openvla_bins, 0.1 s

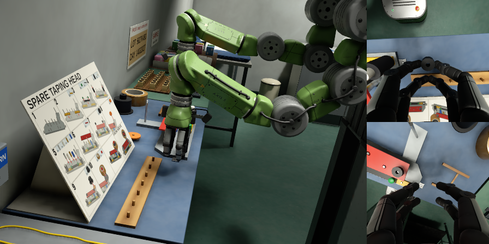R -12 -132 1431, -13 93 36, -35 -38 86, 34, tips 18 -24 146, 18 25 146, -18 25 146, -18 -25 146. L -26 88 1068, -13 93 35, -19 33 -93, 22, tips 18 19 146, 18 -19 146, -18 -4 146, -18 7 146. Base. Camera 525, 13 -93 -35

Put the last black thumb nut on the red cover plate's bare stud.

126 135 115 130 116 124 67 128 129 128 128 126 128 128 125 128 128 130 128 125 118 136 130 113 123 15 128 128 128 128 128 128 128 128 128 128 128 128 128 128 128
